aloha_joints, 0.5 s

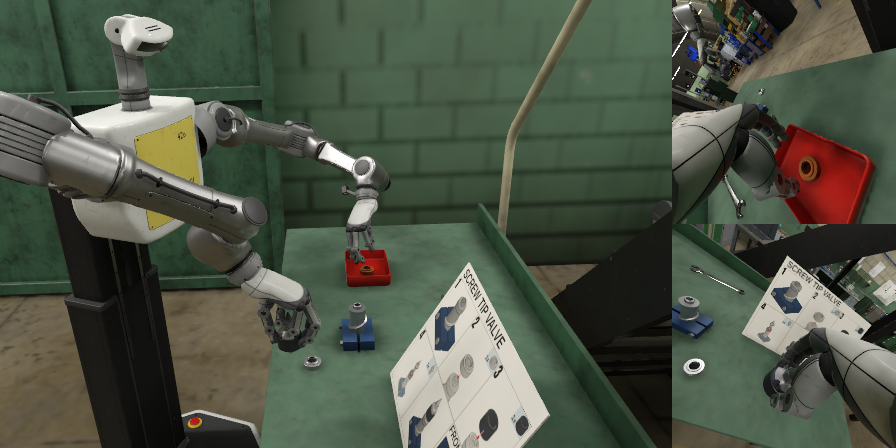R joints 110 79 -124 124 -126 36 -105, 526 -263 184, 1 0 -100, 97 24 1, 35, tips 14 25 134, 26 77 135, 8 76 135, -11 46 60. L joints 17 70 -31 100 -74 59 89, 490 317 69, 26 -4 -97, 12 99 -1, 57, tips 13 -14 134, 26 -88 135, 6 -86 135, -11 -44 67. Torso joints 802. Base. Camera 915 -1043 784, -32 86 -40, 94 34 -2
[0.290, 1.225, -0.546, 1.746, -1.293, 1.025, 1.552, 0.55, 0.013, -0.014, 0.134, 0.026, -0.088, 0.135, 0.006, -0.086, 0.135, -0.011, -0.044, 0.067, 1.914, 1.371, -2.159, 2.172, -2.200, 0.625, -1.838, 0.34, 0.014, 0.025, 0.134, 0.026, 0.077, 0.135, 0.008, 0.076, 0.135, -0.011, 0.046, 0.060, 0.802, 0.000, 0.000, 0.000]

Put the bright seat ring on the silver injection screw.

[0.373, 1.124, -0.620, 1.909, -1.449, 0.892, 1.838, 0.58, 0.012, -0.012, 0.134, 0.026, -0.089, 0.135, 0.006, -0.088, 0.135, -0.011, -0.044, 0.070, 1.917, 1.373, -2.159, 2.174, -2.198, 0.626, -1.840, 0.20, 0.015, 0.064, 0.119, 0.023, 0.055, 0.128, 0.007, 0.056, 0.128, -0.011, 0.045, 0.060, 0.802, 0.000, 0.000, 0.000]
